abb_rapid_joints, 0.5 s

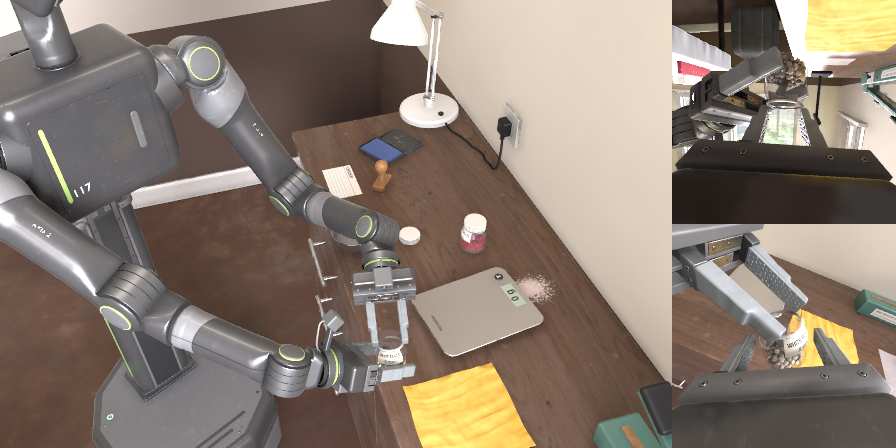R joints 53 -15 31 60 -49 80, 674 187 97, 27 86 -42, 94 -14 31, 78. L joints 20 17 89 63 -50 -47, 662 192 143, 74 -60 -31, 64 77 3, 40. Torso joints 747. Camera 1159 -299 1038, -58 46 -67, 67 74 -7
T_ROB_R: MoveAbsJ [53.3,-14.9,30.7,60.3,-49.3,80.5], vmax, fine, tool0;
T_ROB_R: g_MoveTo 78.0;
T_ROB_L: MoveAbsJ [19.5,17.3,89.3,62.9,-49.5,-47.1], vmax, fine, tool0;
T_ROB_L: g_MoveTo 40.3;
Set_torso [747.0];

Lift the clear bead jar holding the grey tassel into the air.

T_ROB_R: MoveAbsJ [53.6,-15.0,30.2,60.3,-49.1,80.4], vmax, fine, tool0;
T_ROB_R: g_MoveTo 49.0;
T_ROB_L: MoveAbsJ [19.2,17.7,89.9,63.1,-49.6,-46.5], vmax, fine, tool0;
T_ROB_L: g_MoveTo 34.5;
